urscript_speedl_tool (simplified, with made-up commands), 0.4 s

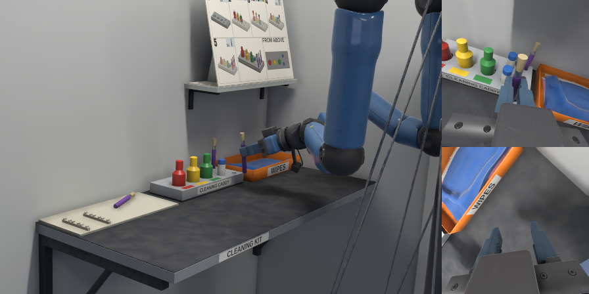R 329 420 1985, -33 91 27, 92 24 31, 50. L 93 402 1852, -79 38 48, 49 -8 87, 12. Base. Camera 517, 1 21 98, 100 -5 0

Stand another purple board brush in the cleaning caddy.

right: speedl(in_tool([0.000, 0.000, 0.000, 0.00, 0.00, 0.00]), a=5)
right: rq_move(120)
left: speedl(in_tool([0.032, 0.076, 0.121, -0.13, 0.21, 0.22]), a=5)
left: rq_move(255)
set_base([0.000, 0.000, 0.000])
